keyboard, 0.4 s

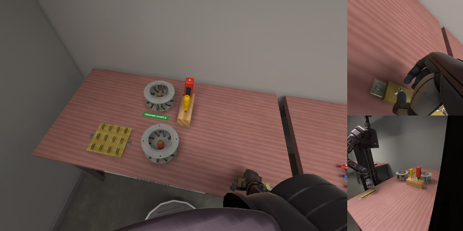R 316 772 158, 0 100 0, 45 0 89, 8, tips 14 25 91, 15 54 92, 5 36 62, -8 34 56, -18 33 51. Base. Head -14 56. Camera 798, 0 83 55, 100 0 0

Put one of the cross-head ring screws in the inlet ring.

> f4 x2 thumb 0 2 0 index 1 -3 0
